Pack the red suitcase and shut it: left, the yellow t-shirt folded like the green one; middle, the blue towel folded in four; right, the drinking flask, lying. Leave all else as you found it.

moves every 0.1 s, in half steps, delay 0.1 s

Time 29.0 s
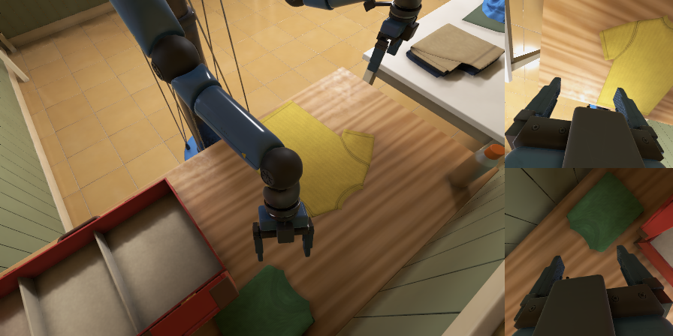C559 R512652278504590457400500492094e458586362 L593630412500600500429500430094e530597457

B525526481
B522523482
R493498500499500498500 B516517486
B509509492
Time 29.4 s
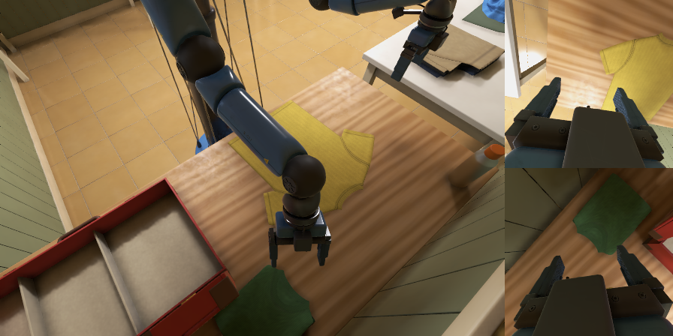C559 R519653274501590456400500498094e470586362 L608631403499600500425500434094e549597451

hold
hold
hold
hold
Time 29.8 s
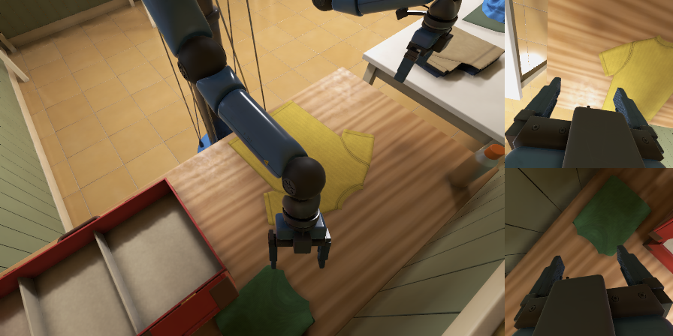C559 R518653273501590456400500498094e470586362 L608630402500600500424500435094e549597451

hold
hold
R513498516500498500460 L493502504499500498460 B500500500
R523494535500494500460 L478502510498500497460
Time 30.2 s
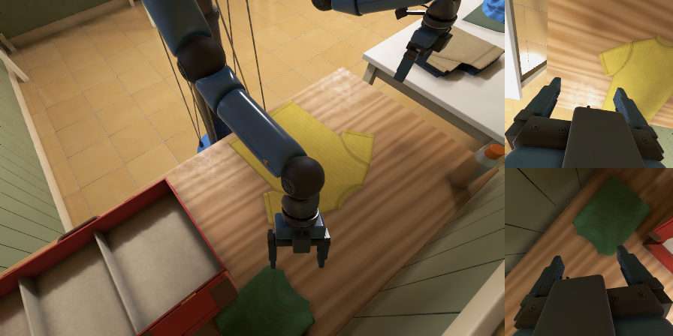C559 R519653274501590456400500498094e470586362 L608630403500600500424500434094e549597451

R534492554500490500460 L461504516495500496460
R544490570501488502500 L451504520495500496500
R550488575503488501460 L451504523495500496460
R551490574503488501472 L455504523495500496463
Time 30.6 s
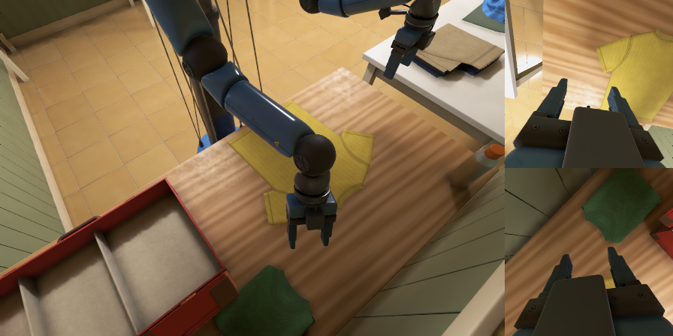C559 R527651287504590457400500491057e470590369 L599631406503600497424500435065e542601456

R553492573501486502500 L454506521495500496500
R551492574500486500500 L453504519495500496500
R550492572502488499500 L451504520495500496500
R549492573503488501500 L451504523495500496500
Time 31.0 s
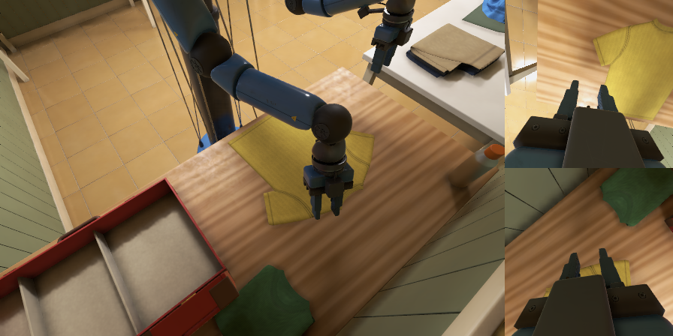C559 R539649303508590458402499480036e472594377 L589632411507599492424500434036e532606464

R550490575503488501500 L452504522495500496500
R550490575503488501500 L454506521495500496500
R551490574500486500500 L454506521495500496500
R551492574500486500500 L451506520495500496500
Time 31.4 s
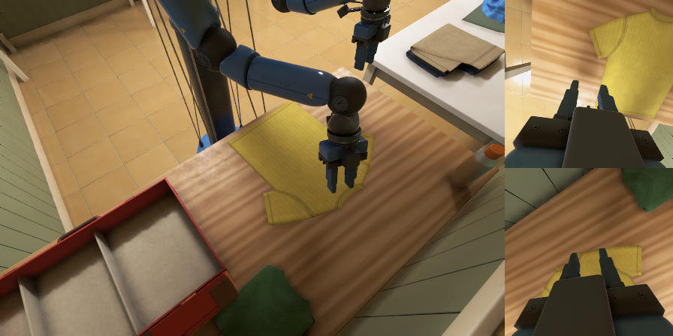C559 R550647320511591460404499471036e475594383 L578634416510599489425500434036e522608473

R550492572503488501500 L451504520495500496500
R550490572503488501500 L452504522495500496500
R549490573503486501500 L454506521495500496500
R551490574502486499500 L452506522495500496500
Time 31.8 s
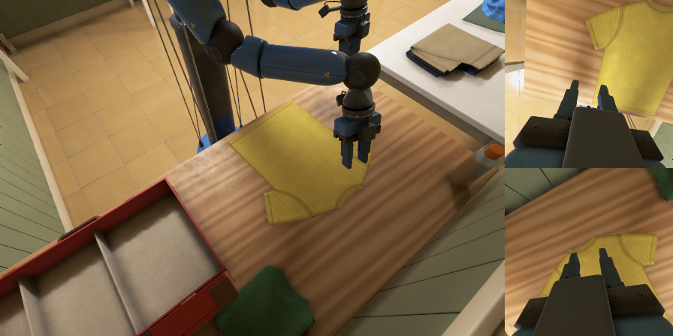C559 R563645338515592463408499460036e480593390 L566635421514598484425500434036e509609486

R551490574500488500500 L451504520493500497500
R550490575501488502500 L454504521493500497500
R551490574503486501500 L454506521495500496500
R551490574503486501500 L451506520495500496500
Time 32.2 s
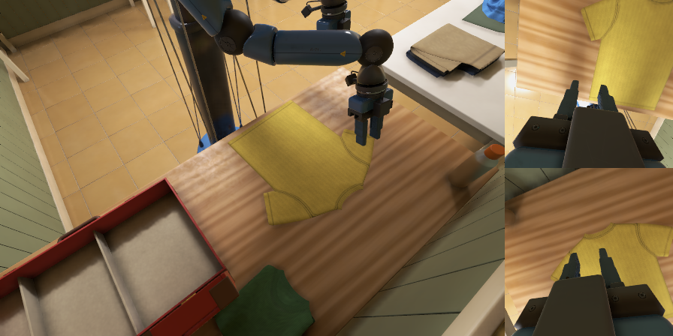C559 R573643353518592465412499453036e485591394 L556636425517597480425500434036e503607495

R549490573502488499500 L451506520495500496500
R549490573502488499500 L451504520494500494500
R551490574501486502500 L452504522494500494500
R551490574501486502500 L452504522495502496500
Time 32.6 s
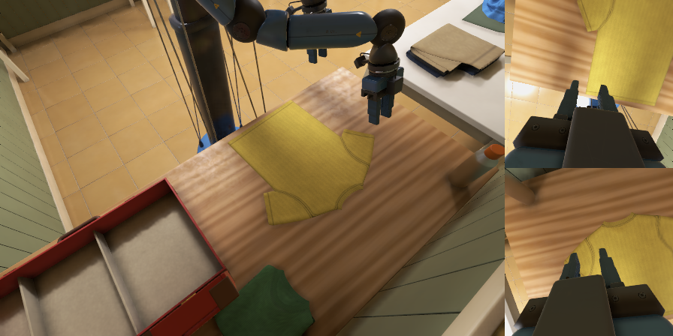C559 R584641369521592468417499444036e492586400 L545637430521595477425500434036e498602510

R550490575503488501500 L454504521495502496500
R547490572502488499500 L456506520495500496500
R540492557502490499500 L462504515496500498500
R529494541502492499500 L473502510497500499500
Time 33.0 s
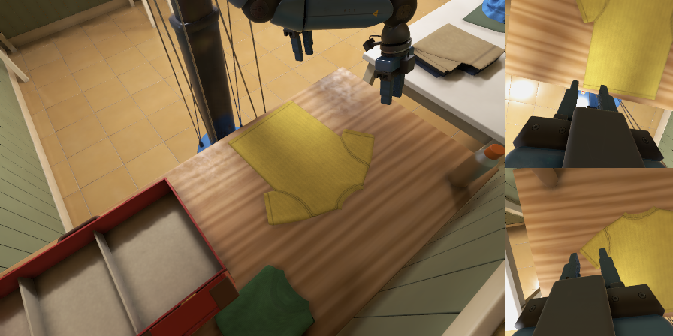C559 R596639387524593471423499436036e503576407 L535638435524593473424500435036e504595528

R514496522 L486502504497500499500
hold
L497500499
hold
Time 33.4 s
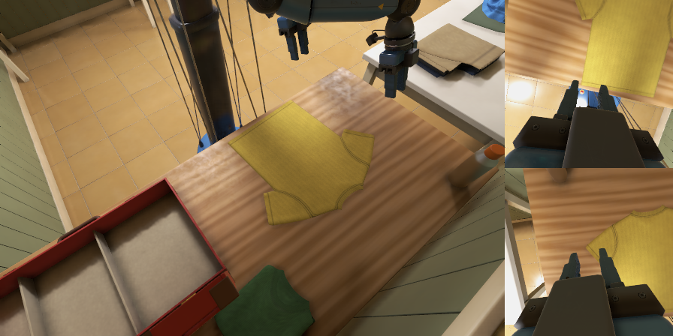C559 R598639390525593472424500435036e504574408 L533638435524593472424500435036e506593530

hold
hold
R500502500 L500502500
R500510500e503508501 L500510500e499512498
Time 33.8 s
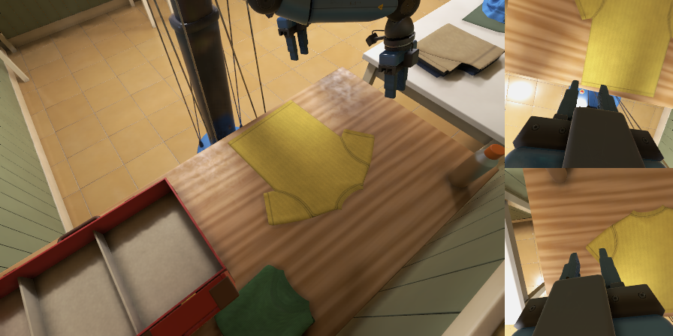C559 R598639389525593472424500435036e504574408 L533638435524593472424500435036e506593530

R500522500e503522501 L500522500e499526498
R499534498e500534500 L500534500e499538498
R500544500e502538499 L500542500e500540500
R500552500e503536501 L500550500e500540500
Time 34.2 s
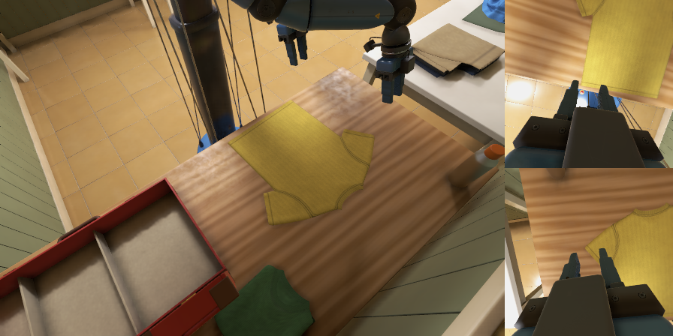C559 R598645389524593472424500435036e504579408 L533645435524593472424500435036e506598530

R500546500e503536501 L500546500e500540500
R500538500e500538500 L500540500e500540500
R498538501e500538500 L500538500e500540500
R498536501e500538500 L498536501e500540500
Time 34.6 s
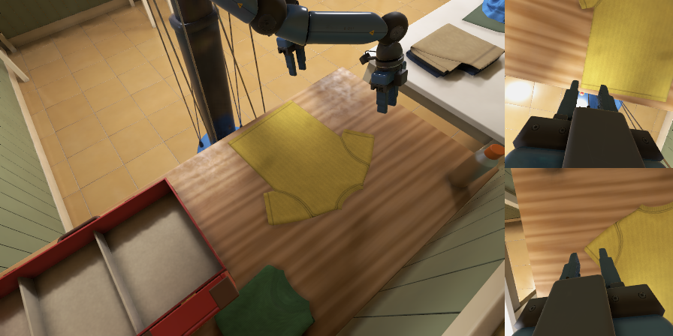C559 R598656389524593472424500435036e505589408 L533656435524593472424500435036e506609530

R500536500e500538500 L498536501e500540500
R500540500e502538499 L500540500e500540500
R500538500e500538500 L500538500e499540498
R500536500e500538500 L500536500e500540500
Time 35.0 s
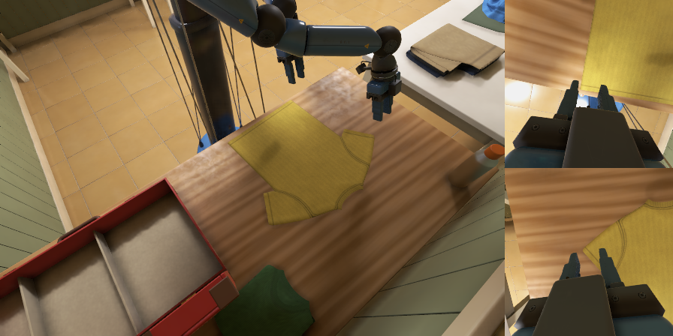C559 R598664389524593472424500435036e505596408 L533664435524593472424500435036e506615531

R497536499e500538500 L500536500e500540500
R497536499e500538500 L500536500e500538500
R500536500500500500500e502536499 L500536500e500538500
R500536500e503536501 L500538500e500540500
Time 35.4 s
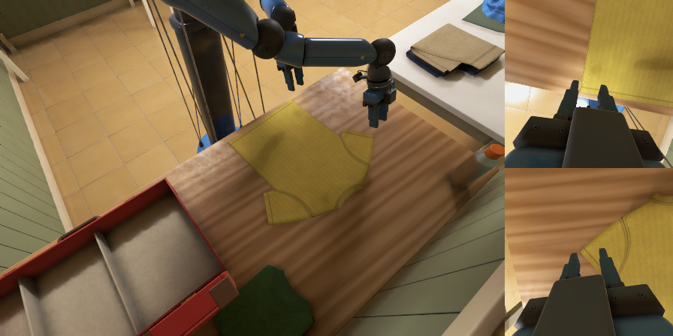C559 R598672389524593472424500435036e504605408 L533672435524593472424500435036e506624531

R500536500e500538500 L500536500e502540499
R500534500e500540500 L500532500e502540499
R500524500e498540501 L500524500e501540497
R500512500e500526500 L498514501e501526497
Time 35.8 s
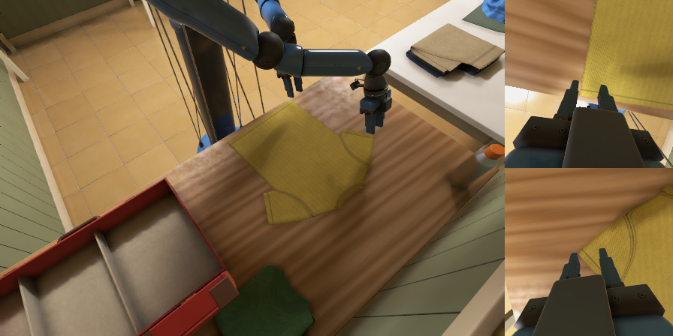C559 R598680389524593472424500435036e505613408 L533680435524593472424500435036e506633530

hold
hold
L500500500
hold
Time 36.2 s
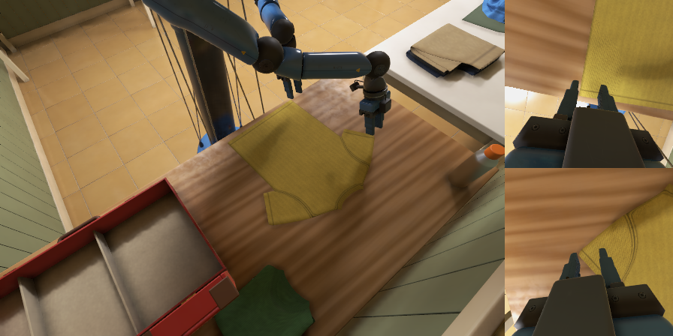C559 R598681389524593472424500435036e504617408 L533681435524593472424500435036e506636530

hold
R502520496500500500497 L494520499500500500494
R504540492500500500497 L492540498
R505546489 L492548498
R506540491 L490544499
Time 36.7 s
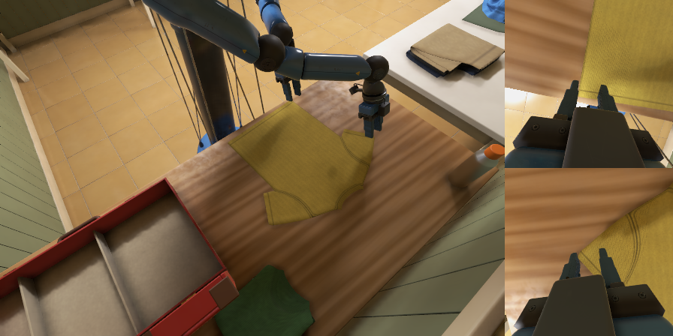C559 R599687388524593472424500435033e507612407 L532686435524593472424500435033e509636531

R503524493 L493526500500500500500
hold
R498502501
hold
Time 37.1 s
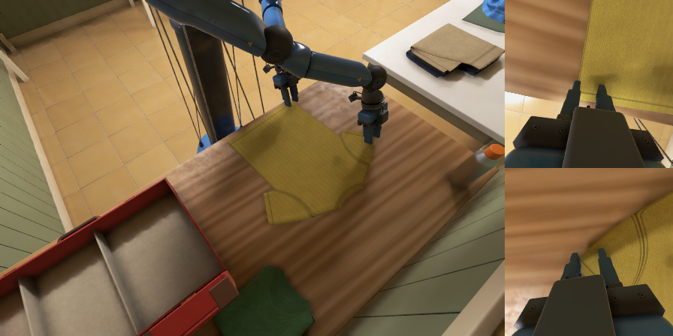C559 R599691387524593472424500435033e510608407 L531691435524593472424500435030e510636531

hold
hold
hold
R500504500 L500502500
R500506500 L500504500
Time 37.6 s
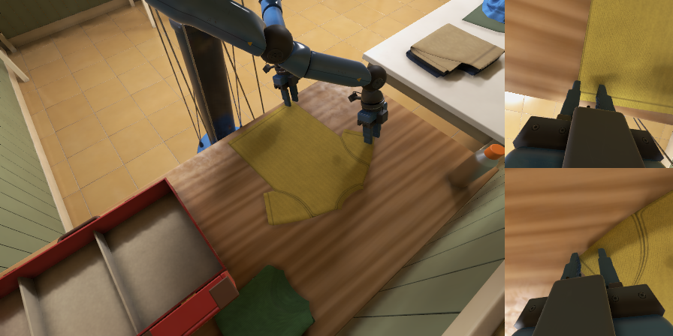C559 R599691387524593472424500435033e510608407 L531691435524593472424500435030e510636531

R500504500
R498506501
R497506499 L500502500
hold
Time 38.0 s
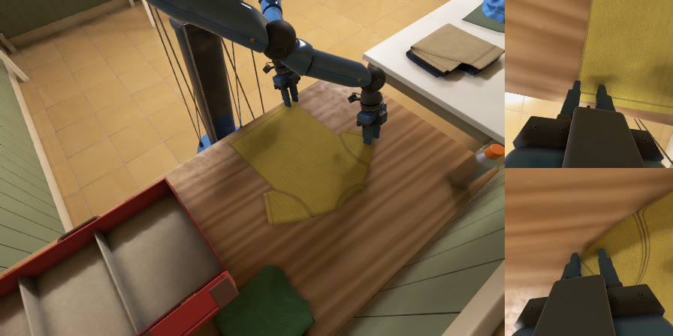C559 R599693387524593472424500435033e512605407 L531692435524593472424500435030e510636531

hold
hold
R497502502 L498502497
R492504503 L495506496
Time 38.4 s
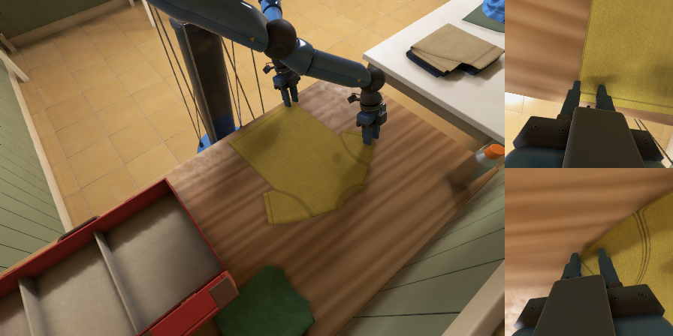C559 R599693387524593472424500435033e512606407 L530692435524593472424500434030e511636531

R491506504 L495506496
R492508503
L500502500
L500504500
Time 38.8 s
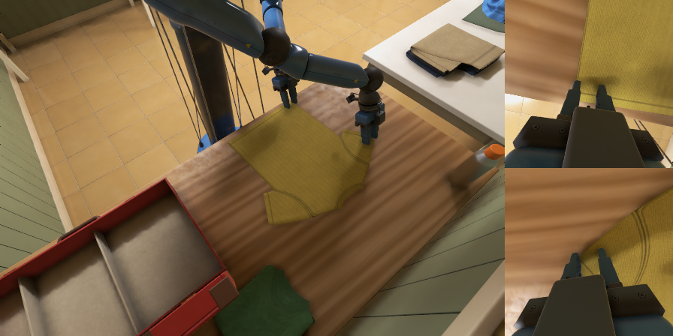C559 R598693388525593471424500435033e509610407 L530693434524593472424500435030e512636531

L500504500
R496510501 L500506500
hold
hold
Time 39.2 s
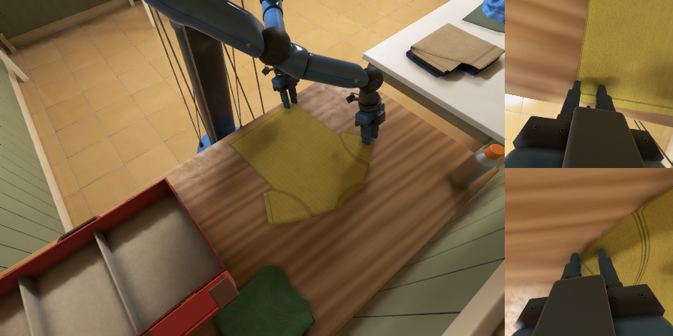C559 R598693388525592471424500435033e509610407 L530693434525593471424500435030e512636531

R496508501
hold
L500504500
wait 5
R497510499501500502493 L500506500500500500494
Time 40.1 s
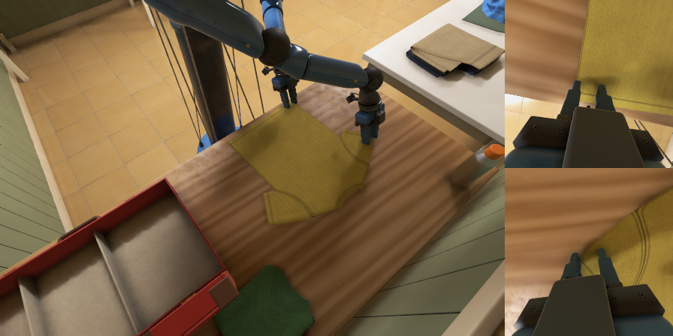C559 R598693388525593471424500435033e509610407 L530693434525593472424500435030e512636531

hold
R496508501501500502493
hold
L501504502
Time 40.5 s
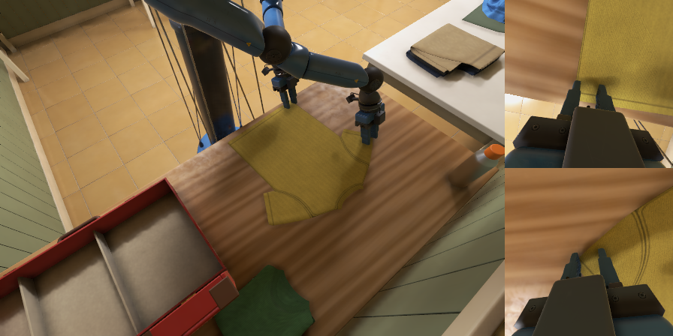C559 R598693388525593472424500435027e509610407 L530693434525593471424500434027e512636531

hold
R496508498500500500493 L500504500503500501494
R493508497 L499506498
R492510496501500502490 L498506497500500500494
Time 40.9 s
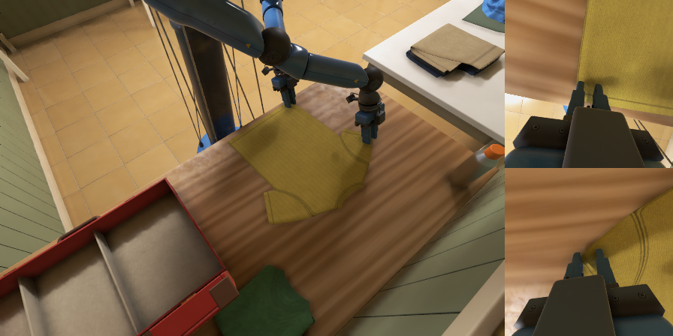C559 R598693388525593472424500435026e509610407 L530693434524593472424500434018e512636530

R491510494501500502490 L497504495
R491508494499500503492 L497504495500500500496
R491510494 L497504495
R492510496500500500495 L496506498503500501495
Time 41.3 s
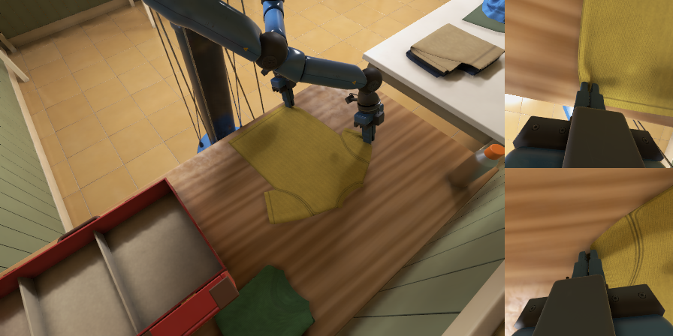C559 R597693387525593472424500435007e507613407 L529693433525593471425500434006e514637530

R491510494 L495504496
R491510494 L495504496
R491510494 L497506495
R491510494 L498504497
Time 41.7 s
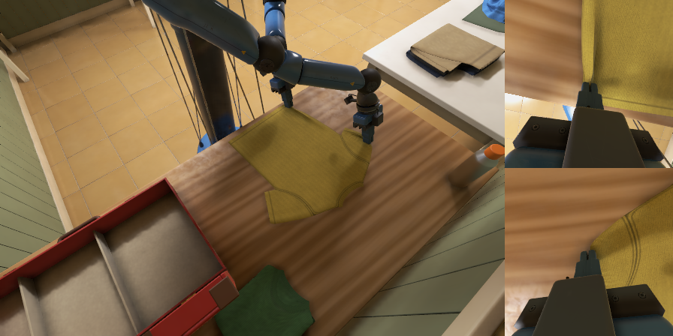C559 R596693386525593472424501435002e505616406 L528693433525593472425500434002e516637529

hold
hold
hold
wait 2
R495498496501500502500 L499502498502500499500
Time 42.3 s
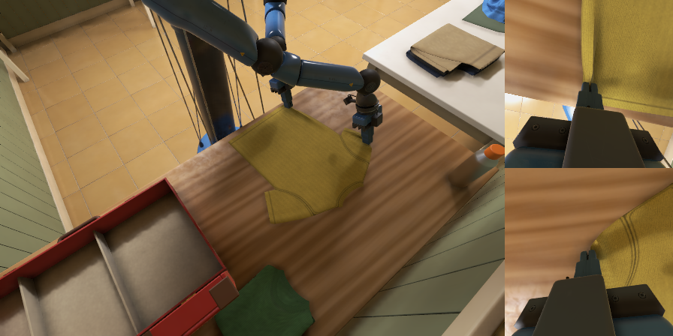C559 R596693386525593472424501435002e504617406 L527693432525593472425500434002e516638528

R494484494503500501500 L499496498502500496500
R493466493504500495500 L498490497504500495500
R490454492506500494500 L497486495506500494500
R487452487506500494500 L495486496506502491500
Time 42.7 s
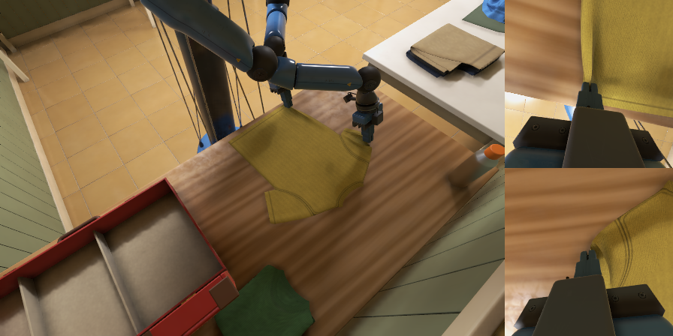C559 R594686384527593475425504435002e498623405 L527691432528593475425505434002e519639526

R486456486506502494500 L495486496506502491500
R482462483506500494500 L494488494507500493500
R478462481506500494500 L493488493507500493500
R475464476506500494500 L493490493509500492500
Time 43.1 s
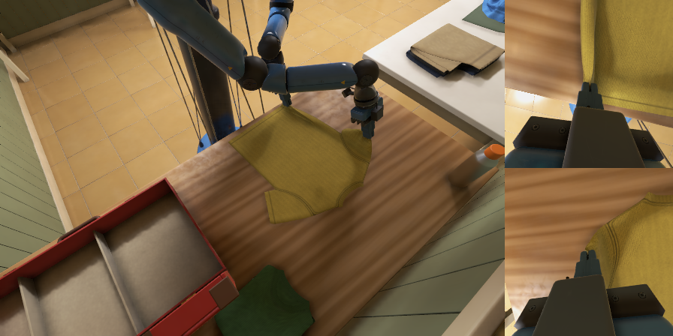C559 R590678381531592478425510435002e493628403 L526689431533592479425512435002e522641522

R471468474506500494500 L490490492507500493500
R468474470506500494500 L489490491506500491500
R467478472506500494500 L489492491506500491500
R467482472506502494500 L489494491507500493500
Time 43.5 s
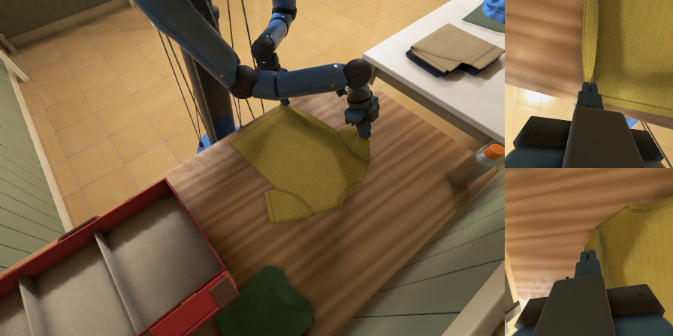C559 R584671375536592482425517435002e486633400 L524686429539591483426520436002e525644515

R466486470504502495500 L489494491506500494500
R465488468504500495500 L490496492504500495500
R467490469506500494500 L492498496
R481494482 L496498498502500499500
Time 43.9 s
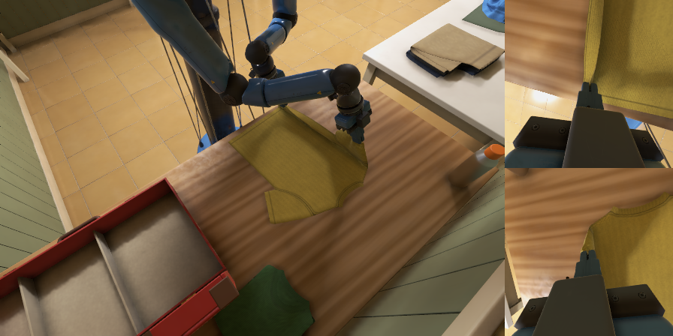C559 R576668369540591485426522437002e479638398 L522686427542590487427525437002e525646509

hold
R500500500
hold
hold
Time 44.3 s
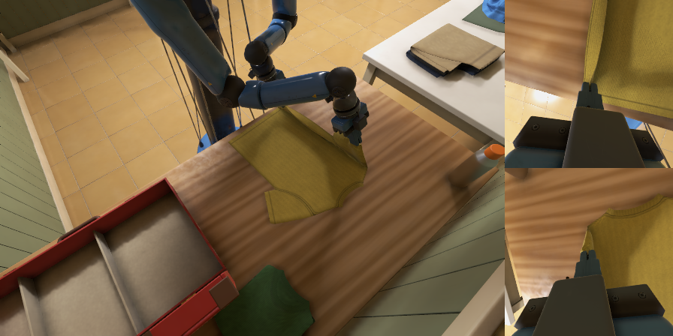C559 R574668367541590486426523437002e477639397 L521685427542590487427526437002e525646508

L500500500
hold
R494500494502500499500 L499500498
R487500487503500498500 L495500496
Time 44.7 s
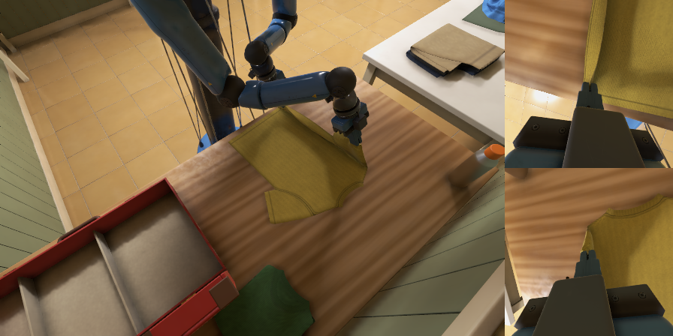C559 R574668367541590486426524437002e477639397 L521685427542590487427526437002e525646508

R477502479504500495500 L491500494503498501500
R468502473506500494500 L489500491504498502500
R465506468506500494500 L489500491
R466506470506500491500 L490502492501500502500
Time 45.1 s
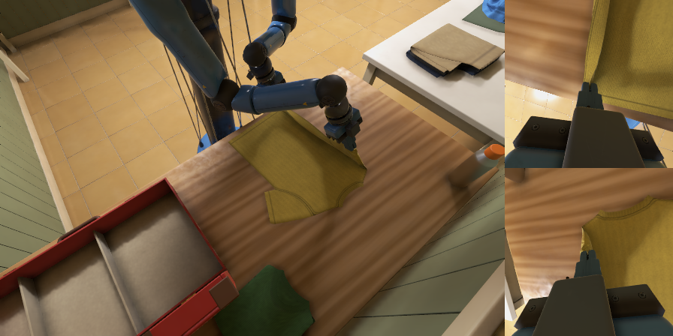C559 R568668362544589489427529438002e473641395 L520685425542590489427526437002e524647505

R467510472506498491500 L491502494502500503500
R471512474506498494500 L491500494504498502500
R473512474506500494500 L492500491504498502500
R475512476506500494500 L491502489
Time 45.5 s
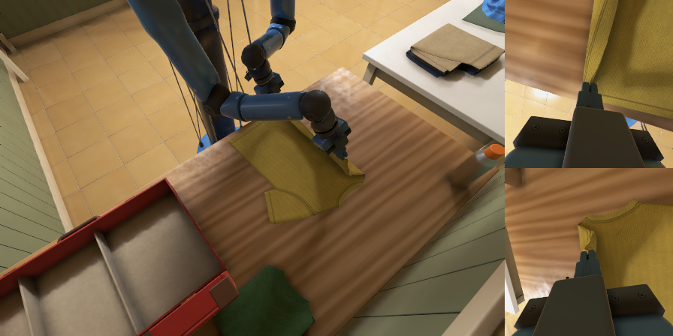C559 R561671355550587494430536439002e464644393 L517686423540591491427526437002e522649501

R476514478506500494500 L490504492504500502500
R477520479506500494500 L491504494504498502500
R478524481506500494500 L491506494502498503500
R478528481504502495500 L490508492502500503500
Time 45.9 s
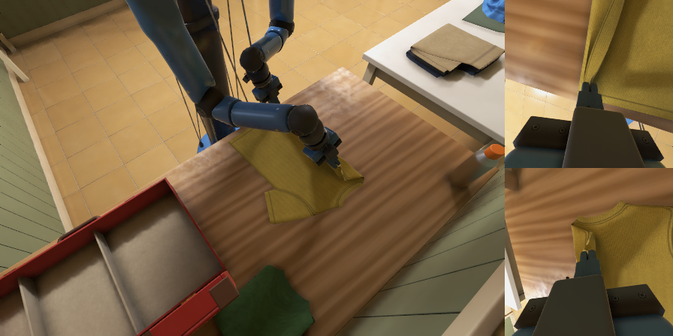C559 R556674350553585497431541440002e460646393 L516687422538592493427526437002e522649499

R481534482504502495500 L492508491502500503500
R482538483506500494500 L493510493502498503500
R480542484506500494500 L494512494502498503500
R484544487504500495500 L494512494502500503500
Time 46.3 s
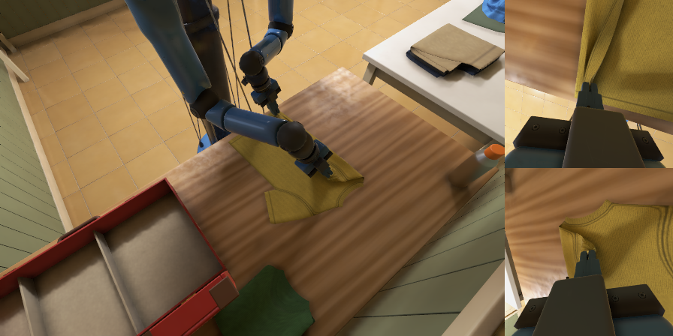C559 R552682347557582500433546442002e455647393 L514689420536593495427525436002e520650496

R488538489502500496500 L494510494502500503500
R490530492502500496500 L495508496
R495518496 L497504499
hold
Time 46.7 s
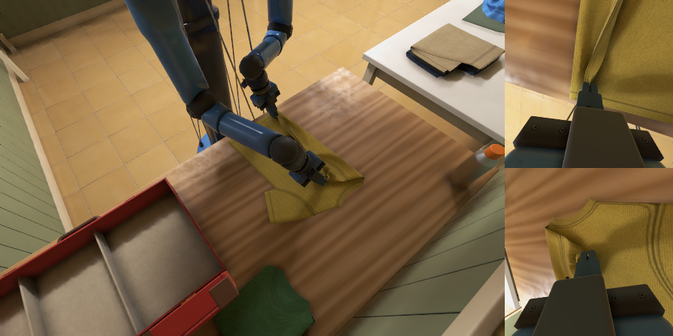C559 R549690344559581502434550443002e453648393 L513691419534594496427524437002e520650495

hold
hold
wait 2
R499498498493500507526 L497500499496500505526
R497496499485500517500 L496498498492498510500
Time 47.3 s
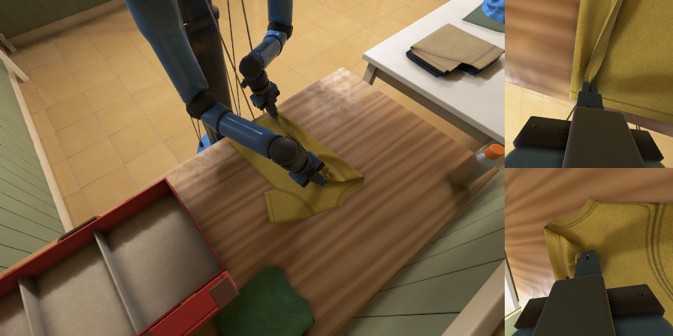C559 R549690344557582500433547442002e453648394 L512691419533594495426523436002e520650496

R497494499482500519500 L496496498492498513500
R499494498483500518500 L496498498493500512500
R499496498491500511500
L500500500498500501500
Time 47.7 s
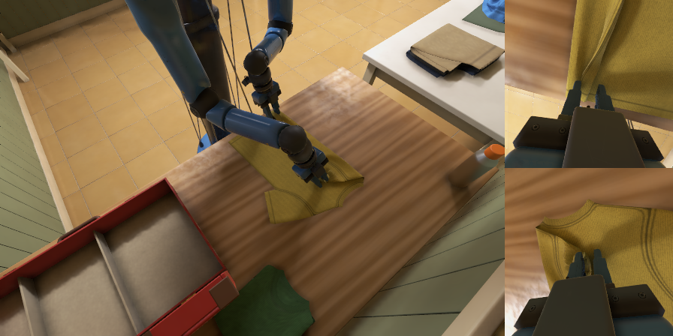C559 R549689344547588491428532438026e455647394 L512691419526596491425514435028e520649498

hold
hold
hold
L500498500
hold
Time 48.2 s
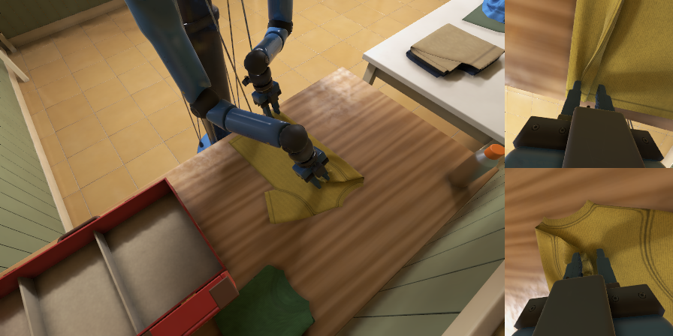C559 R549689344547588491428531438028e456647394 L512691419526596491425514435028e520649499

hold
R504494507501502504485 L500500500499500503500
R510488515500506507500 L501500502498500504500
R516484521502508511500 L501498502496500508500
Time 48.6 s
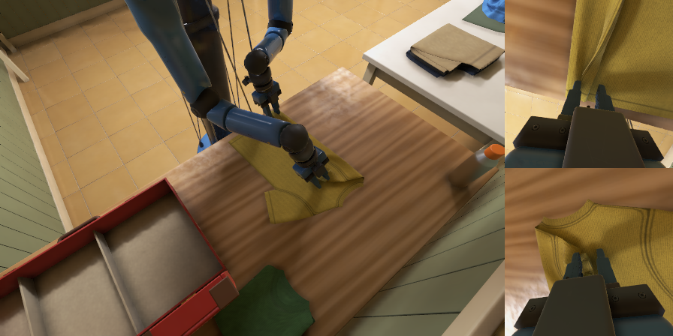C559 R549689344545589491428531438028e456647394 L512691418525596490425513435028e520649499

R522484526502510513500 L501496502495500511500
R523488528503512515500 L503498501495500511500
R519494526503512515500 L501500502494500509500
R518498524503512515500 L500500500496500508500
